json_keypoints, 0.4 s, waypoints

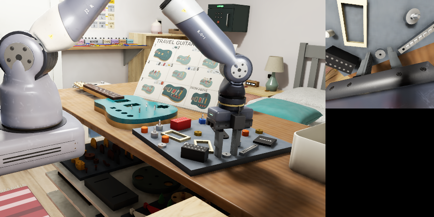R 458 -316 31, 0 1 -100, 95 -30 0, 38. Base. Camera -177 -809 354, 62 74 -26, 78 -63 4
{"arm": {"points": [458.1, -317.1, 150.9, 430.4, -307.8, 31.0, 485.5, -324.9, 30.8]}, "base": [0.0, 0.0, 0.000]}

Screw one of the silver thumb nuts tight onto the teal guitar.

{"arm": {"points": [458.1, -316.9, 151.3, 440.8, -310.9, 31.3, 475.0, -321.2, 31.2]}}
